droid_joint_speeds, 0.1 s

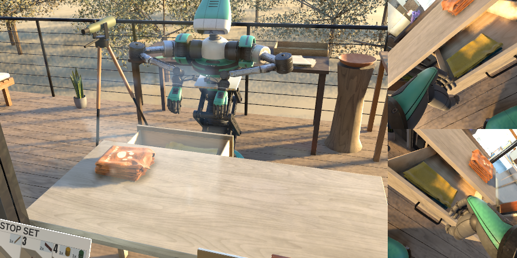R joints 109 57 -113 135 53 -71 84, 410 -133 868, -13 -2 -99, 99 4 -13, 22, tips 15 28 124, 21 65 125, 4 65 125, -13 65 121, -28 68 109. L joints 100 54 -105 133 53 -74 88, 407 103 864, -16 -5 -99, -99 0 16, 21, tips 15 -29 124, 21 -65 125, 4 -65 125, -12 -66 122, -27 -67 110. Torso joints 223. Base. Camera 2274 564 1733, -85 -28 -45, -29 96 -4

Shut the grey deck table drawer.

[-0.09, 0.10, -0.08, 0.06, -0.26, 0.06, 0.06, 0.78, 0.000, 0.000, 0.000, 0.000, 0.000, 0.000, 0.000, 0.000, 0.000, 0.000, 0.000, 0.000, 0.000, 0.000, 0.000, 0.00, -0.02, 0.00, -0.02, 0.01, 0.00, -0.01, 0.78, 0.000, 0.000, 0.000, 0.000, 0.000, 0.000, 0.000, 0.000, 0.000, 0.000, 0.000, 0.000, 0.000, 0.000, 0.000, 0.000, 0.000, 0.000, 0.00]
